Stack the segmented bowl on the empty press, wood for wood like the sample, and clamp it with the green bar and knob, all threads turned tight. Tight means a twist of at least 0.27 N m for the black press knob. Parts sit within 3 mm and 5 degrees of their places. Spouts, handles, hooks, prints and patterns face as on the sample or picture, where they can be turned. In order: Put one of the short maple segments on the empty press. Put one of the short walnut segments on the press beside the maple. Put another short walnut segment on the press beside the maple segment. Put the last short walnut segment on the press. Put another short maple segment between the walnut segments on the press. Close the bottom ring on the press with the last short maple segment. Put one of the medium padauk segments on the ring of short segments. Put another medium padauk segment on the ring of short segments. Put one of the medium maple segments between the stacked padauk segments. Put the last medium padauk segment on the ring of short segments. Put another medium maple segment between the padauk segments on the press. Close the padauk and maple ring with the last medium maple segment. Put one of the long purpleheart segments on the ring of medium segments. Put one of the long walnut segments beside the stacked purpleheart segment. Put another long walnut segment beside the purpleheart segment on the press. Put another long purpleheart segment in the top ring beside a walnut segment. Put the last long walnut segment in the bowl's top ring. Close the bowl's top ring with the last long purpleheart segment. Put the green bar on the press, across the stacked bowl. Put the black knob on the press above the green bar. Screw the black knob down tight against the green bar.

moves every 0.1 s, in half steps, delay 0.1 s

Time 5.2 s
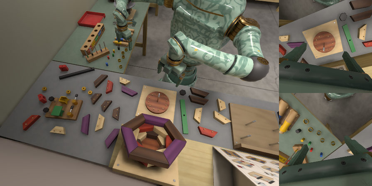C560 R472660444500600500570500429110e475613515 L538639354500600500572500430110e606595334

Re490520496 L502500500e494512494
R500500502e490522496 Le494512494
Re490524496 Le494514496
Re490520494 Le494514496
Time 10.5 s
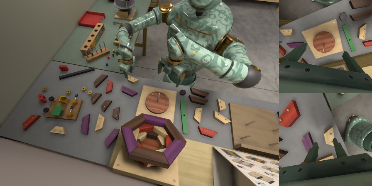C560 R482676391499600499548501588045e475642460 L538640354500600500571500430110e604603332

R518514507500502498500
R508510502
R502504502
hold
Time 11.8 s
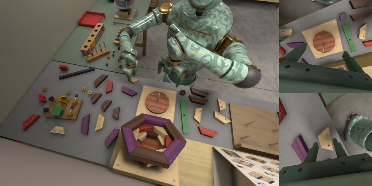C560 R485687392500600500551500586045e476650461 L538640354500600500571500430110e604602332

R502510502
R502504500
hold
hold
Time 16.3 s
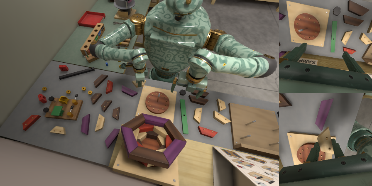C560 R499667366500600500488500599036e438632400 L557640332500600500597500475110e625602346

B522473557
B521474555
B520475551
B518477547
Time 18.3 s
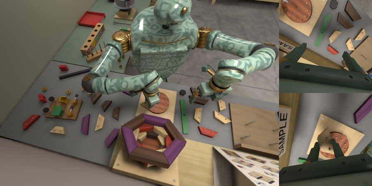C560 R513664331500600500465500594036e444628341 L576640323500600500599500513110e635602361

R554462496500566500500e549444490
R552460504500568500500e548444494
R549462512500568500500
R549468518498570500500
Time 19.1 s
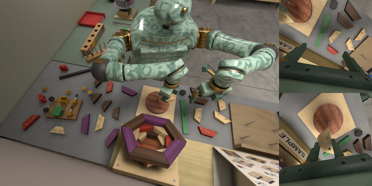C560 R535651335500600500560501580036e463602340 L576640323500600500599500513110e634602361

R530524549500566500500
R520548547500556498500
R510568541500544498500
R503572528502528500500
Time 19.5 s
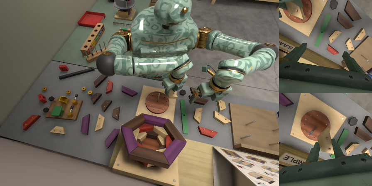C560 R542656345500600499590501543036e470597342 L576640323500600500599500513110e634602361

R499566518502514500500
R500548508500506498500
R500532504
R500516502500502500500
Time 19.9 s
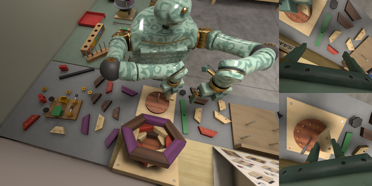C560 R542670348500600500596500529036e472602340 L576640323500600500599500513110e635602361

R500508502
hold
hold
hold
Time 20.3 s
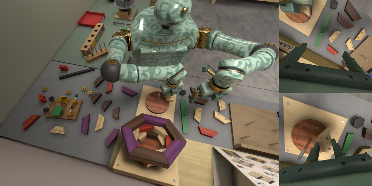C560 R542673349500600500596500528036e472604339 L576640323500600500599500513110e635602361

R500508502498500500500
R502518504496500498500e500518494
R500522504
R496520500
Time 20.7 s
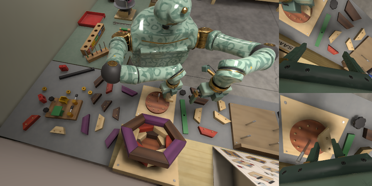C560 R542675349501600499596500529036e472605339 L576640323500600500599500513110e635603361

R496516500
R498512500
R498510502
R500508502
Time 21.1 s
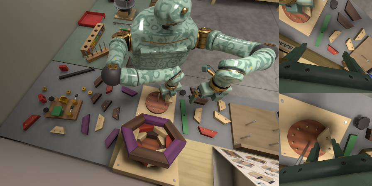C560 R541679349501600498596500529036e472608338 L576640323500600500599500513110e635602361

R500508500
R500508500
R500506502
R500504502
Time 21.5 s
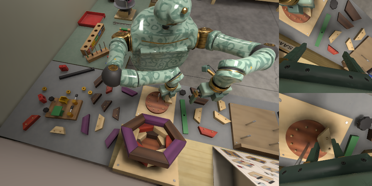C560 R541681348501600499596500529036e472609337 L576640323500600500599500513110e635603361

hold
hold
R500500500500500500510
R500498500498500500509
hold
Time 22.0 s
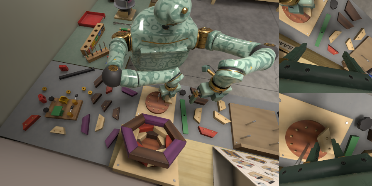C560 R541681349501600499596500529046e472610337 L576640323500600500599500513110e635603361

R500496502
R500494502
R500492502
R498482500
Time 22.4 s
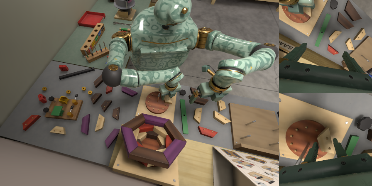C560 R541681349501600498596500529045e472609337 L576640323500600500599500513110e635603361

R498466500
R500436500
R498410500500500502510
R492392498500502502500
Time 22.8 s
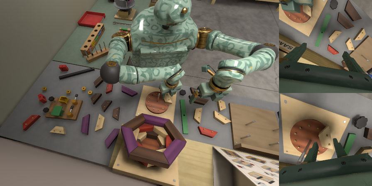C560 R541673348501600498596500528045e471604339 L576640323500600500599500513110e635603361

R478392495e469440529
R443420485502506500500e437464525
R407458474502512500500e407486524
R389494469502514502500e393510521
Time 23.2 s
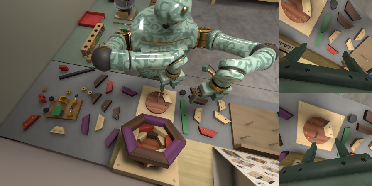C560 R536652347501600498596500526055e463591345 L576640323500600500599500513110e635602361

R383516467500514502500e393526523
R383530469500514502500e391540527
R385536471502512502500
R385540469502512502500
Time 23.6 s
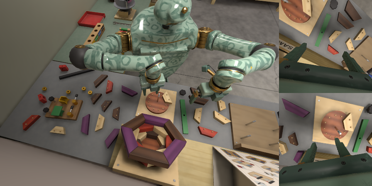C560 R511653340501600498599499516055e440596350 L576640323500600500599500513110e635602361

R387542469500514502500
R389546471500514502500
R391548473500512502500
R397550473500512502500
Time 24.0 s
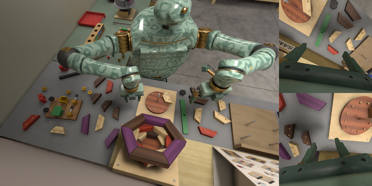C560 R488662334501600499600499507055e420607360 L576640323500600500599500513110e635602361

R409548476500512502500
R427546483502510502500
R445544487502508502500
R464538492500506502500
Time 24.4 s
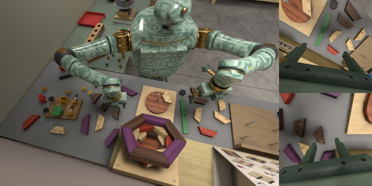C560 R468672329501600500600499499055e409616370 L576640323500600500599500513110e635602361

R482528495
R494516500
R498506502
R500502502
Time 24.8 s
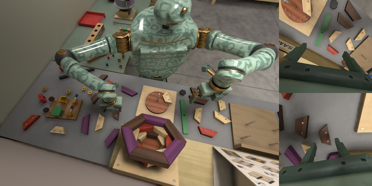C560 R463678327500600500600500496055e407620372 L576640323500600500599500513110e635602361

hold
hold
hold
R500510502
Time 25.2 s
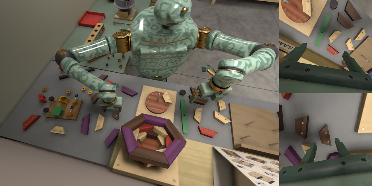C560 R463678327500600500600500496055e407620372 L576640323500600500599500513110e635602361

R498524502
R498534502500502500500
R498538502
R498536502
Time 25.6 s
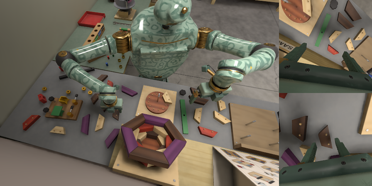C560 R463684327500600500600500495055e407622372 L576640323500600500599500513110e635602361

R500532502
R500522502
R500512502498500500460
R500504502500500500460
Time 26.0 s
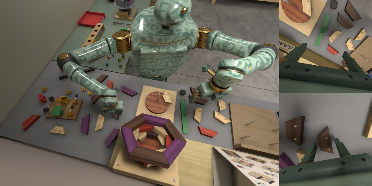C560 R463690327500600500600500495050e407625372 L576640323500600500599500513110e635602361

R500500502500500500463
R500500500
R500498500
R500484500
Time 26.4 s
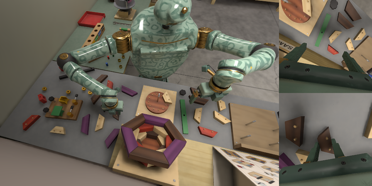C560 R463691328500600500600500495036e407625372 L576640323500600500599500513110e635602361

R502466504500498500500
R505436512500492500500
R511412525500486500500
R528408543500472500500
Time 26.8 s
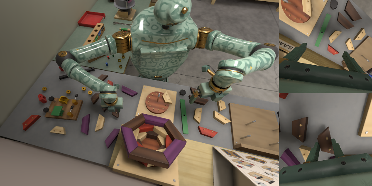C560 R464681329500600499600500499036e407622373 L576640323500600500599500513110e635602361

R547420558502460500500
R567442565502452502500
R581462568502446500500
R589480566502444500500
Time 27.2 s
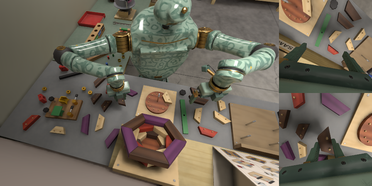C560 R475666341499600499596501529036e408615371 L576640323500600500599500513110e635602361

R595492562502444498500
R602502557502444498500
R606506549502444498500
R608512543500446498500
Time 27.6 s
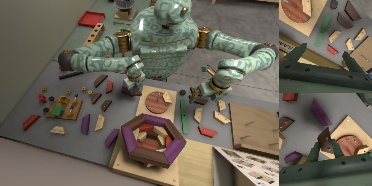C560 R496665353499600500576501565036e422608358 L576640323500600500599500513110e634602361

R608516537500448496500
R603518529502450496500
R593518518502454498500
R580518508500460498500
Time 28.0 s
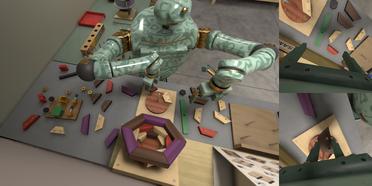C560 R518668360499600500547500588036e445608343 L576640323500600500599500513110e634602361

R566516503500466498500
R546514498500476498500
R530512495500484498500
R516508497498490498500
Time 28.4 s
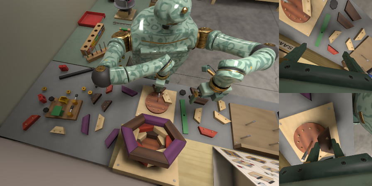C560 R530672360499600500526500596036e461612338 L576640323500600500599500513110e634602361

hold
hold
R500500500
hold
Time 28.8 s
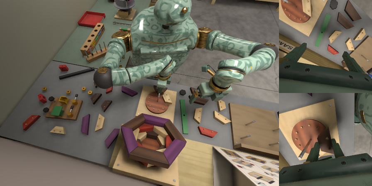C560 R531672359500600500523500597036e463613337 L576640323500600500599500513110e635602361

hold
R500510502
R500520504
R500524502
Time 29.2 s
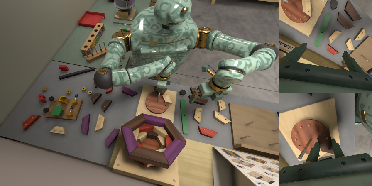C560 R531674359500600500523500597036e463614337 L576640323500600500599500513110e635602361

R498522498
R498516498
R498510498500502500500
R500508500
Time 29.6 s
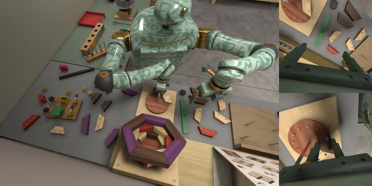C560 R531678359500600500523500597036e463617336 L576640323500600500599500513110e635602361

R500508500
R500508500
R500508502
R500508502e500516498
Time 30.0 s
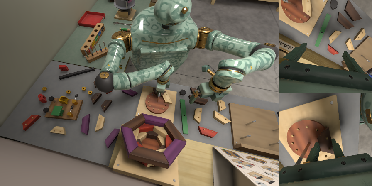C560 R531680358500600500524500597036e463619336 L576640323500600500599500513110e635602361

hold
R500502500
hold
hold
R500500502500500500510
